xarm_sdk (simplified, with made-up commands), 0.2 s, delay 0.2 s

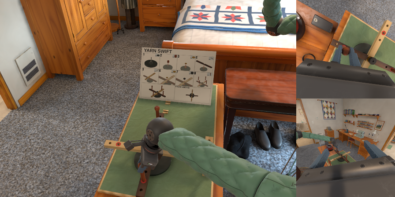R 595 -43 667, 37 93 -7, 90 -33 28, 110. L 714 682 189, 35 12 -93, 50 -86 7, 23. Camera 365 1142 964, 42 -66 -62, -86 -50 -6
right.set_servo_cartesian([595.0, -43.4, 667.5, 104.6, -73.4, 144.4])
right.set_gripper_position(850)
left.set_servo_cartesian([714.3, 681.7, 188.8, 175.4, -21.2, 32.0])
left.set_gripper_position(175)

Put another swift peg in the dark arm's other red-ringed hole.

right.set_servo_cartesian([594.9, -42.9, 667.6, 104.4, -73.3, 144.7])
left.set_servo_cartesian([713.7, 680.9, 175.4, 175.6, -21.1, 31.9])
left.set_gripper_position(74)
